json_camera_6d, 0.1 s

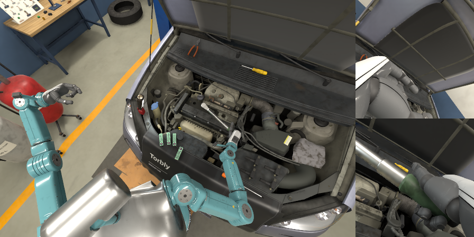R 363 97 1094, 21 -10 97, 58 -79 -20, 0, tips 66 99 73, 21 37 74, 5 33 64. L -435 -92 705, 90 35 -25, -42 81 -40, 25, tips 15 -19 124, 15 -74 125, 6 -43 74. Base. Camera 2006, -7 -48 -88
{"right": {"position": [0.363, 0.097, 1.094], "rotation": [-0.790, -0.603, 0.111, 0.576, -0.792, -0.204], "gripper": 0.000, "thumb": [0.066, 0.099, 0.073], "index": [0.021, 0.037, 0.074], "middle": [0.005, 0.033, 0.064]}, "left": {"position": [-0.435, -0.092, 0.705], "rotation": [-0.062, -0.471, -0.880, -0.421, 0.812, -0.405], "gripper": 0.025, "thumb": [0.015, -0.019, 0.124], "index": [0.015, -0.074, 0.125], "middle": [0.006, -0.043, 0.074]}, "base": [0.000, 0.000, 0.000]}

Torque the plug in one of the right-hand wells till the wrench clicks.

{"right": {"position": [0.358, 0.106, 1.098], "rotation": [-0.765, -0.624, 0.158, 0.595, -0.779, -0.198], "gripper": 0.000, "thumb": [0.064, 0.096, 0.080], "index": [0.022, 0.037, 0.066], "middle": [0.005, 0.039, 0.055]}, "left": {"position": [-0.436, -0.092, 0.706], "rotation": [-0.062, -0.471, -0.880, -0.419, 0.812, -0.405], "gripper": 0.025, "thumb": [0.015, -0.019, 0.124], "index": [0.015, -0.074, 0.125], "middle": [0.006, -0.044, 0.073]}, "base": [0.000, 0.000, 0.000]}
